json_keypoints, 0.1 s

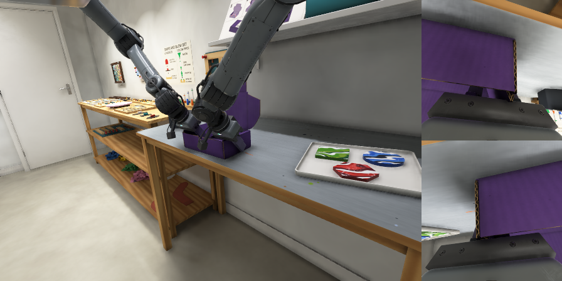R 411 -123 822, 64 3 -77, -4 100 0, 14. L 399 77 827, 64 4 -77, -6 100 0, 32. Base. Camera -107 -612 1083, 60 74 -31, 76 -65 -9
{"right": {"points": [334.1, -126.3, 914.5, 411.6, -139.9, 822.3, 410.2, -106.2, 822.4]}, "left": {"points": [322.7, 72.9, 919.5, 397.5, 103.1, 827.0, 400.4, 51.3, 827.0]}, "base": [0.0, 0.0, 0.000]}

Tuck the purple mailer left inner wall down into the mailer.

{"right": {"points": [332.6, -126.7, 907.2, 411.9, -138.9, 816.6, 410.5, -108.0, 816.5]}, "left": {"points": [321.0, 81.1, 910.2, 398.6, 106.6, 819.8, 400.9, 64.8, 819.7]}, "base": [0.0, 0.2, 0.000]}
